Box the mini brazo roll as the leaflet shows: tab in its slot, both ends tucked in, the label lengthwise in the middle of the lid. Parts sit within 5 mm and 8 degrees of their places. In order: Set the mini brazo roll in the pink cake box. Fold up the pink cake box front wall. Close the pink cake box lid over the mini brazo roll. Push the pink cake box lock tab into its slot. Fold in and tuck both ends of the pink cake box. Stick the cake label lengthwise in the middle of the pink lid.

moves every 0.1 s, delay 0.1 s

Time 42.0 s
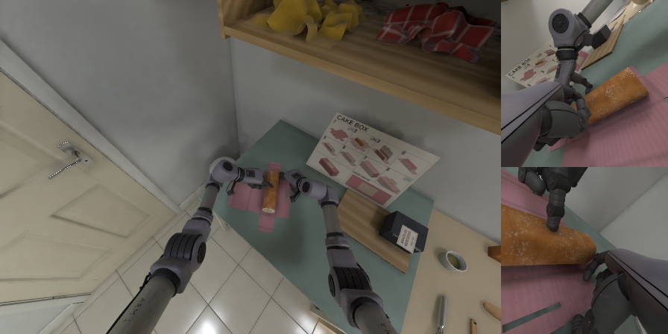C557 R548698349507598517453488587034t514512611i524579612m505544574r489540566l473538560e568648241 L510688340524596512403525496000t532422594i526390621m505460564r489462559l473464555e454633263 E500557

hold
Rt503502499
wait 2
R496501500t504502500 L499507498i499510503
R494501500
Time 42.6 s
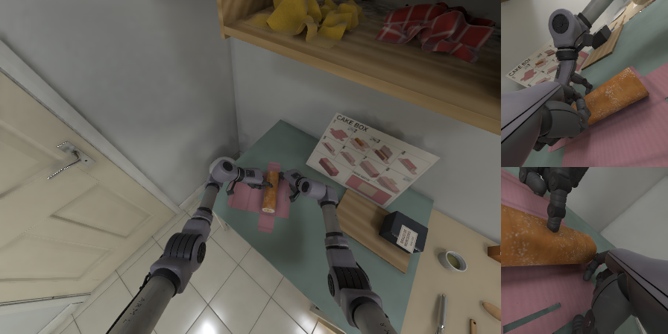C557 R548698349507598517453489587034t514513611i524579612m505544574r489540566l473538560e568648242 L510688340524596512403525496000t532422594i526391621m505460564r489462559l473464555e454633263 E500557

R494501500 L500507497
R494501499 L500507497i499509503
R495500499t504503499 L500507497
R495498499 Li499508503
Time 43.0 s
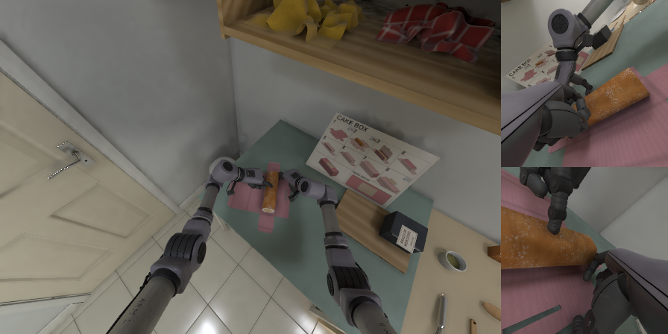C557 R547698349507598517452489587035t514512612i524579612m505544574r489540566l473538560e568648242 L510688340525596512403525496000t532422594i526392622m505460564r489462559l473464555e454633262 E500557

R496497499t505504499 Li499507502
R496496499
Rt506504498 Li499506502
hold
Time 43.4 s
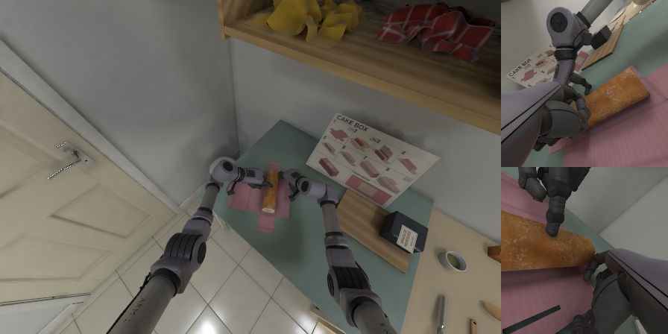C557 R547696349507598517452489587034t514512612i524579612m505544574r489540566l473538560e568648242 L510688340525596512403525496000t532422594i526392622m505460564r489462559l473464555e454633262 E500557

Li500505502
Rt506503499
Rt506503499
R495497500
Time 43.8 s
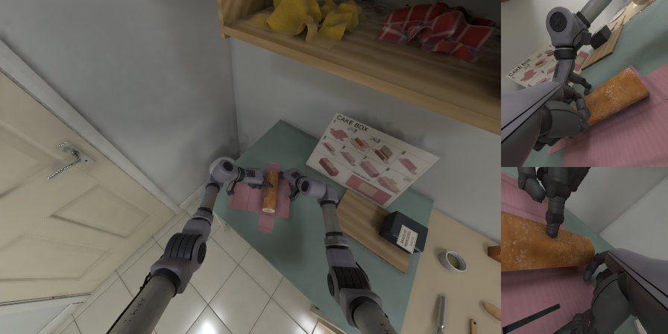C557 R547696349507598517452489587033t515513611i524579612m505544574r489540566l473538560e568648242 L510688340524596512403525496000t532422594i526391622m505460564r489462559l473464555e454633262 E500557

R494495500500500500500 Li500506502
R494494500
R494494499500500501500
R495494499 Li500506502
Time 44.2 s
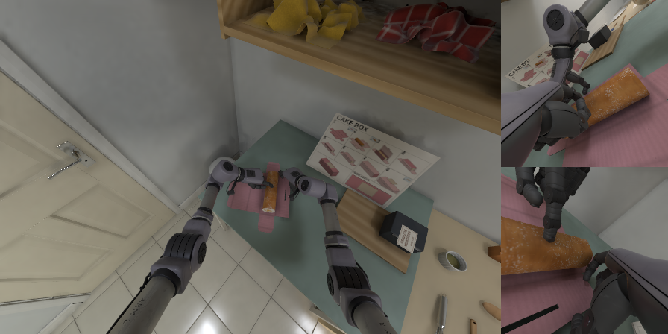C557 R547694350508598517452489587033t516513611i524579612m505544574r489540566l473538560e568647242 L510688340524596512403525496000t532422594i526390621m505460564r489462559l473464555e454633262 E500557

R495495499 L498507498
R495494499
R495493499 L498507498
Li500506502
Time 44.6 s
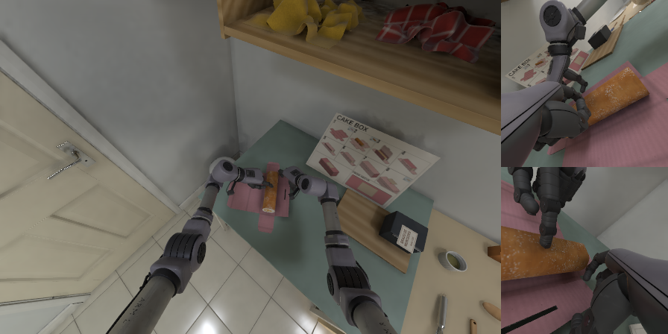C557 R546692350507598517452488587033t516513611i524579612m505544574r489540566l473538560e568647242 L510688340524596512403525496000t532422594i526390621m505460564r489462559l473464555e454633262 E500557

hold
hold
R495496499501500501500
R492492500503499502500
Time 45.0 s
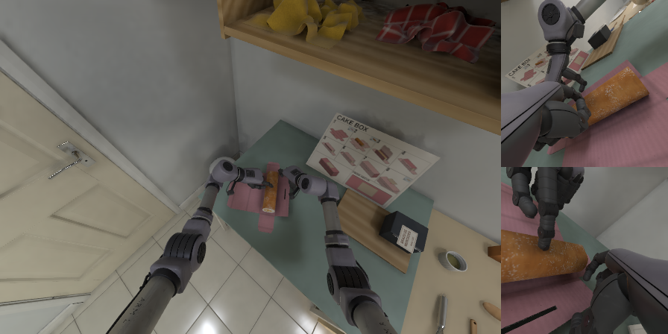C557 R546691350507598517452488587033t516514611i524579612m505544574r489540566l473538560e568647242 L510688340524596512403525496000t532422594i526390621m505460564r489462559l473464555e454633263 E500557

R489489500506500504500t503503499
R486486500508500505500
R482486501508500506500t503503500
R480489502508501506500t502503500
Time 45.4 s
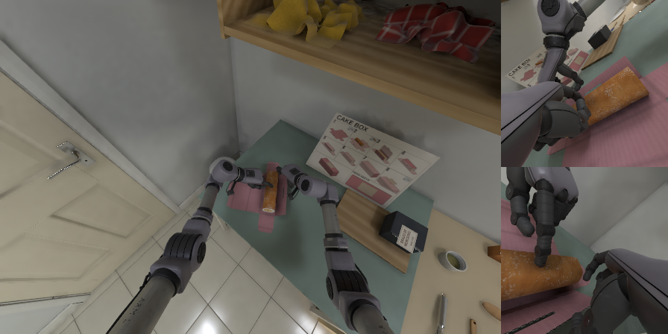C557 R542685351502596526451478584033t517514610i524579612m505544574r489540566l473538560e567649240 L510688340524596512403525496000t532422594i526390621m505460564r489462559l473464555e454633263 E500557

R480493502508501505500
R480497501507500504500
R482500501505500503500t501502501
R486501501503500502500
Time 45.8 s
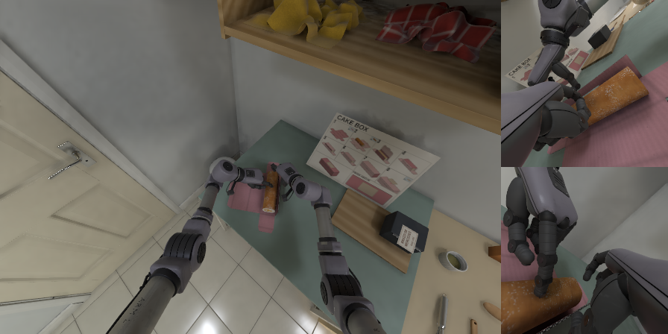C557 R534682352496593536453466582031t517515610i524579612m505544574r489540566l473538560e563651237 L510688340524596512403525496000t532422594i526390621m505460564r489462559l473464555e454633263 E500557

R490501501502500501500
R493501500502501501500t500500501
hold
R497501500500500501500 Li500505502
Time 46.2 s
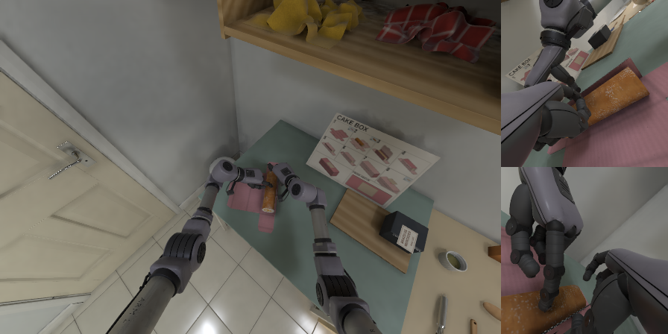C557 R530682353495592539454463581034t515513611i524579612m505544574r489540566l473538560e560651237 L510688340524596512403525496000t532422594i526391621m505460564r489462559l473464555e454633263 E500557

Li500504502
Rt503503500
R499502499
R502502498t504504500
R507501498
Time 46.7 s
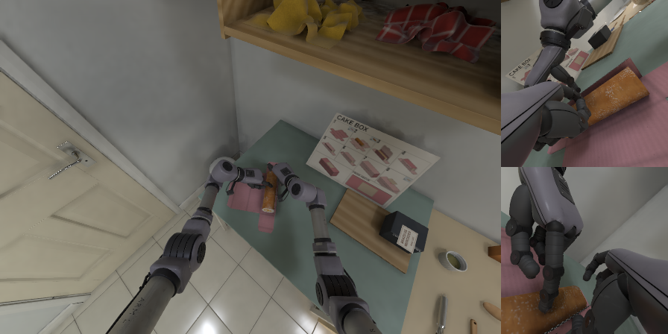C557 R530682353494592539454463581034t514513611i524579612m505544574r489540566l473538560e560651237 L509688340524596512403525496000t532422594i526391622m505460564r489462559l473464555e454633263 E500557

R514500497 Li500504502
R521498496 L501506497
R521490496t501501500 L502503498i500504502
R516481496 L502499499i500506502
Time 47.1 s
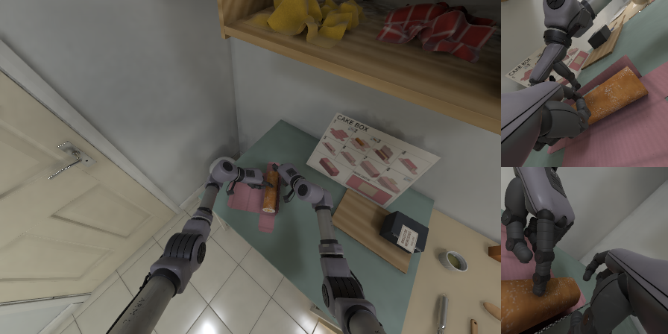C557 R537681351494592539454463581031t518515611i524579612m505544574r489540566l473538560e564651236 L510688340524596512403525496000t532422594i527388621m505460564r489462559l473464555e454633262 E500557

R502478498499497499500t499499499 L498491501i500506502
R490480499498493499500t498498500 L491483504i500505501
R484485500497488499500t498498500 L479477509i500499499
R485493500496485498500 L471479510500499501500i500496498
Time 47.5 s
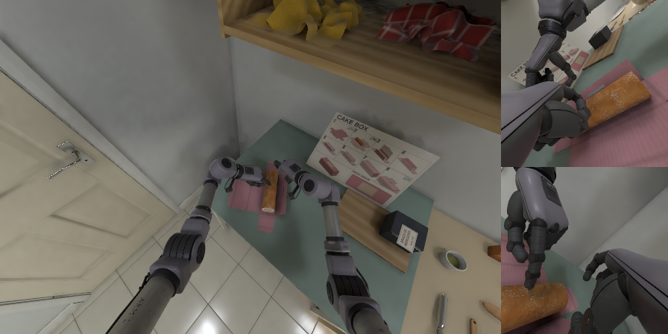C557 R536672351492593537448465578032t517514611i524579612m505544574r489540566l473538560e567650237 L507682341522597512403523496000t532422594i526395623m505460564r489462559l473464555e454633263 E500557

R485497499496484498500t499499500 L472488508499494502500
R483498498496484498500 L477497505499487502500i500497499
R483499497495484498500 L479504505500484502500
R483500497495484499500 L478507507500484503500
